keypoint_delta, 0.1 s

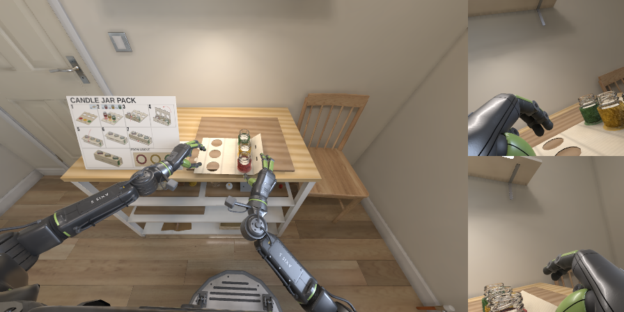R 80 455 388, -17 34 92, 65 -66 37, 88, tips 15 -5 124, 24 98 126, 7 98 125, -10 40 66, -22 39 59. L -137 458 445, 56 66 51, -20 70 -69, 47, tips 15 -16 125, 23 -78 125, 6 -78 125, -10 -40 66, -21 -39 60. Base. Head 2 46. Camera 533, 0 71 70, 100 0 0

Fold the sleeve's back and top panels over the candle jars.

R481503509507495505521518493t500501500i500500500m500500500r500500500l500500500 L481506484494496513506496494t500500500i500500500m500500501r500500500l500500500
